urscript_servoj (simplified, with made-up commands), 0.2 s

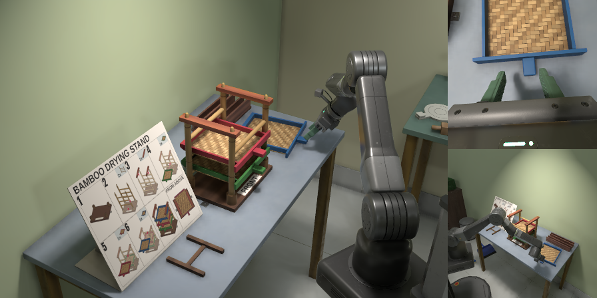R joints 29 65 52 42 53 -87, 710 -281 64, 48 34 -80, 57 -82 0, 55. Torso joints 491. Base. Camera -670 927 1253, 70 -42 -57, -52 -85 -1
servoj([0.5084, 1.1372, 0.9153, 0.7353, 0.9258, -1.5247])
rq_move(127)
set_torso([0.491])
set_base([0.000, 0.000, 0.0000])

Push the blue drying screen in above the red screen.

servoj([0.5135, 1.1731, 0.8602, 0.7277, 0.9367, -1.5145])
